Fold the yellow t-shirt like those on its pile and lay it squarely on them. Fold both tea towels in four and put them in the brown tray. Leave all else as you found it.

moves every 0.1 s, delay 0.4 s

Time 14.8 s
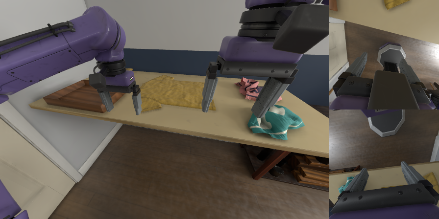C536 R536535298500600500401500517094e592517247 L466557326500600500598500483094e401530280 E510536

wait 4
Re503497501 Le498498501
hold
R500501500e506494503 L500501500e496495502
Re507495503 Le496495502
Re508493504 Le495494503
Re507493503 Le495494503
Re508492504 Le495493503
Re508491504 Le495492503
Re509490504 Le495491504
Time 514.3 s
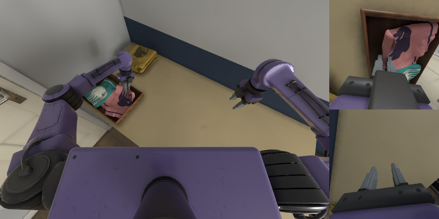C566 R589625315500600500507500400041e634583245 L435660360479595476437468430013e407591302 E500566

L499504497500499499500
hold
hold
L500500500501500499500
L500500500502500499513
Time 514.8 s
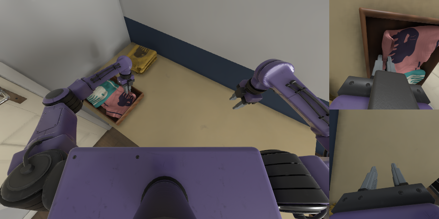C566 R589625315500600500507500400041e634583245 L435664359482596479438472427013e404593299 E500566

hold
L500501500502500498500
L502500502504500496500
L504499505507500494500
L506498507509500492500
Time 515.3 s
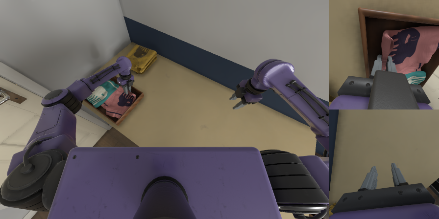C566 R589625315500600500507500400041e634583245 L435665358483596480437474427026e404594299 E500566

L506497507509500492500
L504493505507500494500
L502488503505500496500e490499492
L501484502504500497500
L500481500504499497504
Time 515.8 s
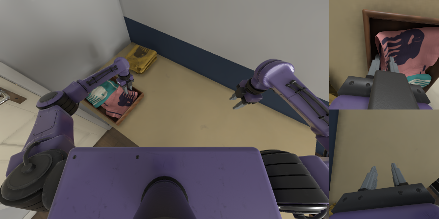C566 R589625315500600500507500400041e634583245 L436665360490599488436484425026e400594296 E500566

L498475498503500497500
L496467496503500497504
L495462495503500497500e484486492
L494463495503500497500e485488491
L496474496
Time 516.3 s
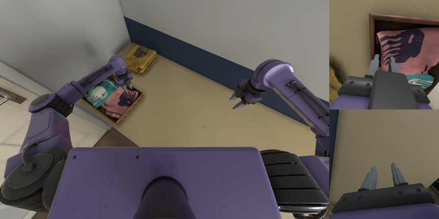C566 R589625315500600500507500400041e634583245 L437659361496600496435494424030e396593293 E500566

hold
L500497499
hold
hold
L497500496500504500500
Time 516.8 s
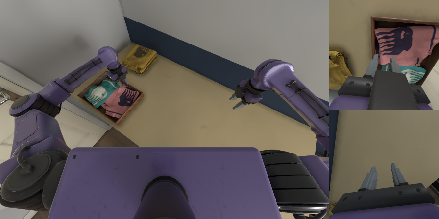C566 R589625315500600500507500400041e634583245 L435645359500600500435500424034e389587290 E500566

L493500492500508500500
L489501487500513500500
L486501485500516500500
L485501483500518500500
L484500482500519500500
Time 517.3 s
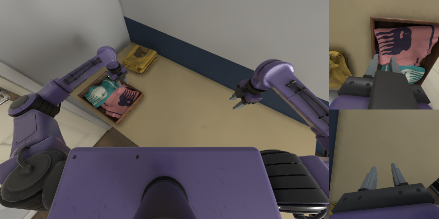C566 R589625315500600500507500400041e634583245 L435645359500600500433500425034e389587289 E500566

L485500482500519500500
L485499482499519500500e487499482
L485499482499519500500e488499482
L485498482499519500500e488497482
L485497483500519500500e488494482
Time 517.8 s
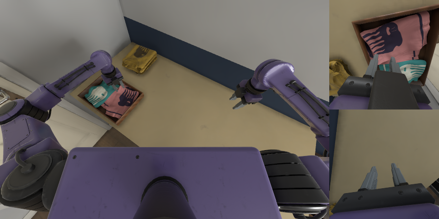C566 R589625315500600500507500400041e634583245 L428645351500600500416500446034e382585281 E500566

L486495483500519499500e488494481
L487494483500520499500e489494481
L487493483500520500500
L487493484500519500500
L487492484500519500500
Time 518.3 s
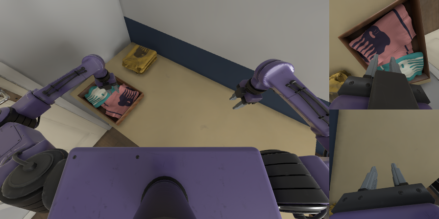C566 R589625315500600500507500400041e634583245 L422644344500600500405500470034e378584275 E500566

L487492484499519500500
L488493484500519500500
L488495485500519500500
L489497485500519500500
L489500485499519500500
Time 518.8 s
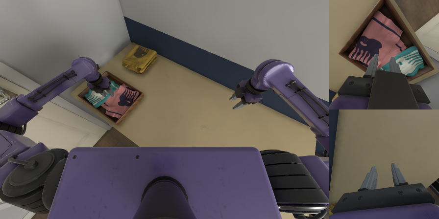C566 R589625315500600500507500400041e634583245 L417641337500600500400500499034e373581267 E500566

L489504485499519500500
L489510485500519500500
L489515486500519500500
L489522486500518500500
L489528486500517500500
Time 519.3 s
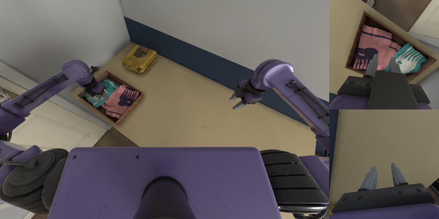C566 R589625315500600500507500400041e634583245 L412640331500600500404500527034e370577259 E500566

L491530488500512500500
L492528490
L495523493
L496518494
hold
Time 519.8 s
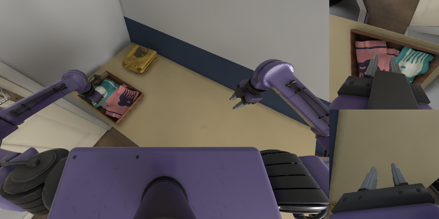C566 R589625315500600500507500400041e634583245 L407648325500600500415500552034e368575253 E500566

L499504498
hold
hold
L500500500
L500502500
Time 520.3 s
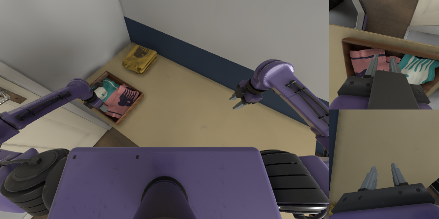C566 R589625315500600500507500400041e634583245 L405657322499600500416500555034e368575252 E500566

L499510498
L499519496
L498526495
L499528496
L499524498
L500518499
L500510500500500500497
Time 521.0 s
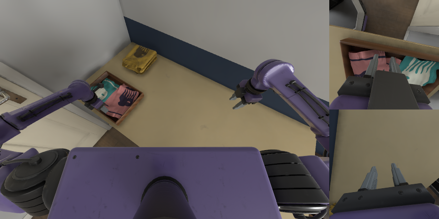C566 R589625315500600500507500400041e634583245 L405660321499600500416500555034e368576252 E500566

hold
L501502499
L501502499500500500497
L502502498
L502502498500500500495
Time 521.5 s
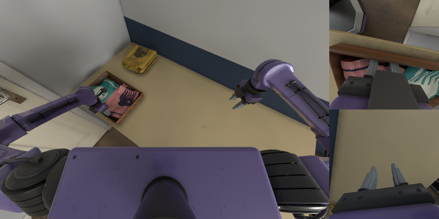C566 R589625315500600500507500400041e634583245 L405669320500600500416500555031e369579254 E500566

L503502498
L503502498500500500495
L503501498
L502502498500500500495
L503502497
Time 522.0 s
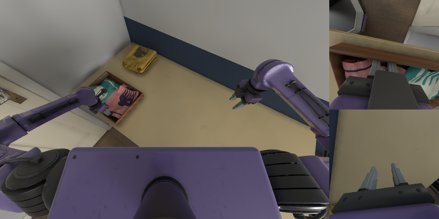C566 R589625315500600500507500400041e634583245 L405669320500600500416500555023e369578254 E500566

L503502497
L503501497
hold
hold
L500502499499500500494
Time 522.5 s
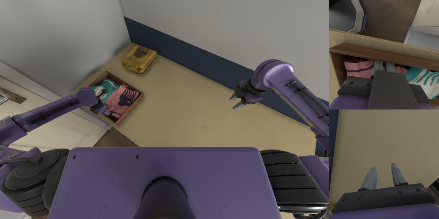C566 R589625315500600500507500400041e634583245 L406669319500600501416500555013e368578253 E500566

L500502499499500500494
L500501499499500500494
hold
hold
hold
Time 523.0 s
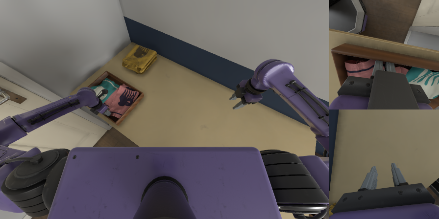C566 R589625315500600500507500400041e634583245 L407669319500600500416500555011e368578253 E500566

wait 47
L499497502
L498492503
L496486506
L495484507
L496488506
hold
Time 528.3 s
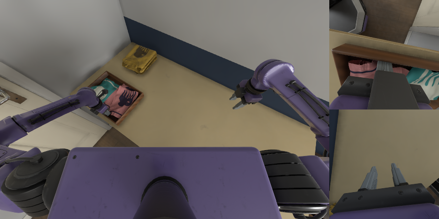C566 R589625315500600500507500400041e634583245 L407668319500600500416500555002e368578253 E500566

hold
hold
hold
L498499502499500498500
L496498504498500496500
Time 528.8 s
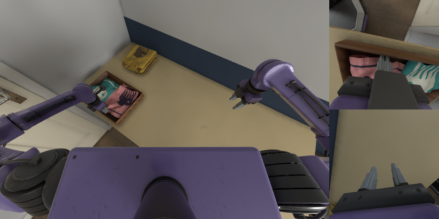C566 R589625315500600500507500400041e634583245 L405664321500600500416500555002e368577253 E500566

L493497507496500494500e501505501
L492497509495500492500
L491499509494500491500
L491501510494500491500
L492503510494500491500
L493505510494500491500
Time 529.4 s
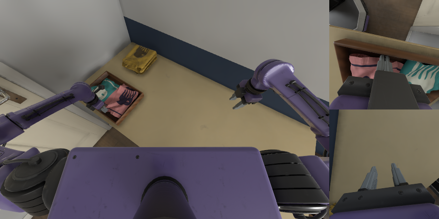C566 R589625315500600500507500400041e634583245 L404663323505600497416506555002e369578254 E500566

L496506509495501492500e506520509
L496506506496500493500e506526502
L496506502497500495500e506527498
L495505501498499496500e505520499
hold
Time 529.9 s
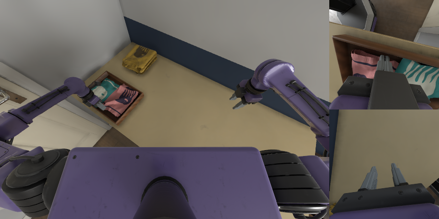C566 R589625315500600500507500400041e634583245 L401663326517598488418521554002e370581257 E500566

hold
hold
hold
L497498499
L493496498e499500497
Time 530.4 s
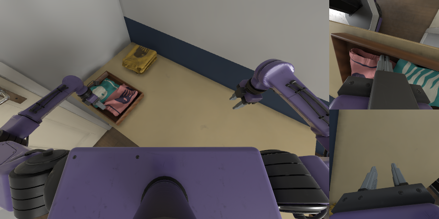C566 R589625315500600500507500400041e634583245 L399666328525595484420530553002e372590258 E500566

L492496497e500504495
L493498497e501507494
L495502495e501508494
L496505495e501508495
hold
hold
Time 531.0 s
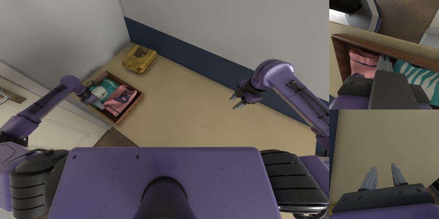C566 R589625315500600500507500400041e634583245 L397665327525596484420530553002e372591256 E500566

hold
L500500499
hold
hold
hold
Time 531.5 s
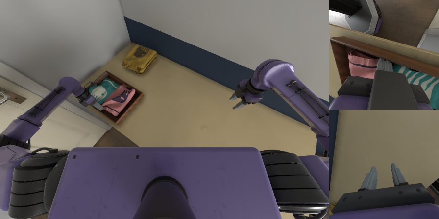C566 R589625315500600500507500400041e634583245 L396666326525596484420530553002e372593254 E500566

hold
L503500501500500502500
L506500501501500503500
L508500501502500503500e499495501
L508501500502500503508e498493500
L506501500503500503500e498493501
L503501500502500504511e498494500
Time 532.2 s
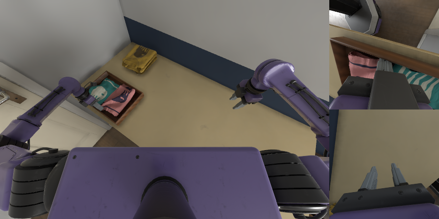C566 R589625315500600500507500400041e634583245 L396666326524596484420529552002e372592254 E500566

L500501500503500504500
L499501500502500504500
L498500502503500504500e498493500
L497498503504500505500
L495497504505500506500
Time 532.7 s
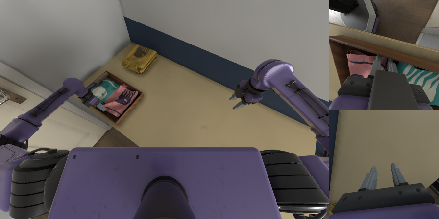C566 R589625315500600500507500400041e634583245 L399666326520597487419523553020e371590254 E500566

L495496504505500507500
L496492503504500507500e497489499
L498486504503500506500e497486501
L499481504503500505500e497484502
L501479504503499504503e497485500
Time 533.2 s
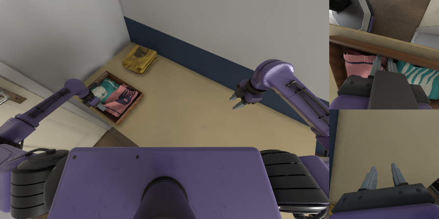C566 R589625315500600500507500400041e634583245 L398666327513599492417515554020e370587254 E500566

L505477506502494504500e498488502
L510475509501488503503
L514474512501483502500
L515474513501481501504
L515474512501480501500
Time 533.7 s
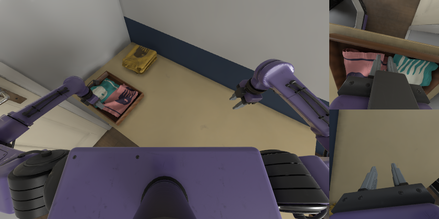C566 R589625315500600500507500400041e634583245 L397660329504600497416505555023e369582254 E500566

L514475511500481501500
L510482508500487501500
hold
hold
L500500500
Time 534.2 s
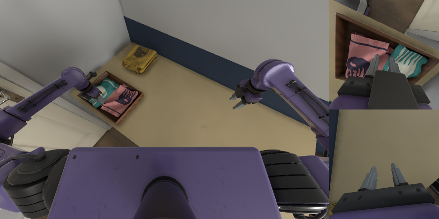C566 R589625315500600500507500400041e634583245 L402649333501600500406501534030e370580257 E500566

hold
L501499500500500500503
L505494500500496500500
L509487500500492500504
L515479500500488500500
L518474500500485500505
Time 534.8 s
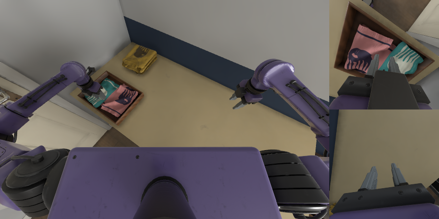C566 R589625315500600500507500400041e634583245 L404645335500600500403500523030e370581259 E500566

L522471500500483500500
L524471500499482500505
L526472499499482500500e505502514
L528474498499483500504e506503515
L530476497500483501500
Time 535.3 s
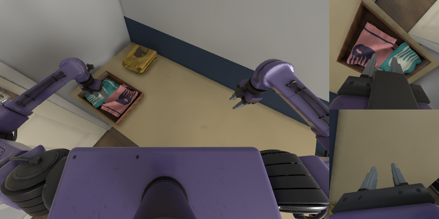C566 R589625315500600500507500400041e634583245 L409639335500600500401500511043e371580261 E500566

L533477495500484501503
L536479494500484500500
L538481492500486500503
L541483491500486500500
L544484490499487500503e514500526
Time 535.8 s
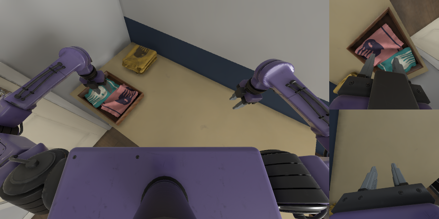C566 R589625315500600500507500400041e634583245 L421626335500600500402500482055e373580268 E500566

L547486489499487500500
L549487488499487500503
L550489487500487500500
L552489486500487500504
L553490485500487500500e526493532
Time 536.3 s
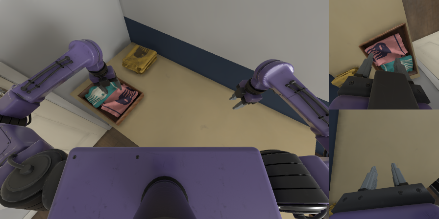C566 R589625315500600500507500400041e634583245 L437619332500600500407500464061e377579275 E500566

L553491485500487500500
L547492487500488500500
L539494489500490500500
L529495492500493499500
L521497494500495499503
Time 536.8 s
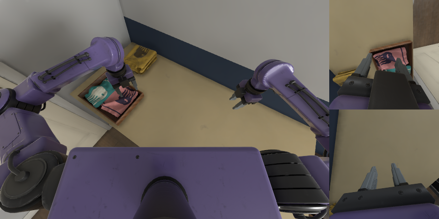C566 R589625315500600500507500400041e634583245 L458614326499600500415499447068e386576289 E500566

L512498496
hold
hold
hold
hold
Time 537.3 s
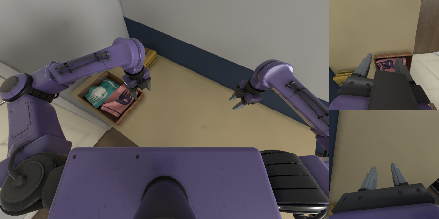C566 R589625315500600500507500400041e634583245 L475612322500600500424500435069e396573298 E500566

hold
hold
hold
hold
hold
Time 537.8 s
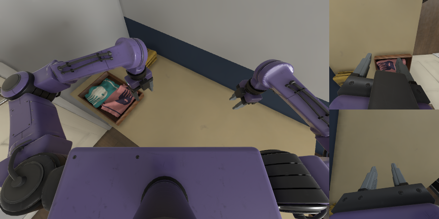C566 R589625315500600500507500400041e634583245 L476611321500600500424500435071e397572299 E500566

hold
hold
hold
hold
hold
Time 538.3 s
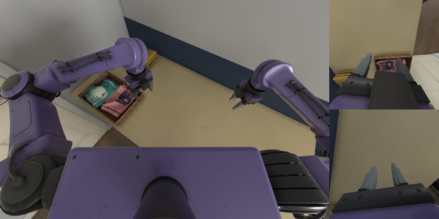C566 R589625315500600500507500400041e634583245 L476611321500600500424500435071e397572299 E500566

done
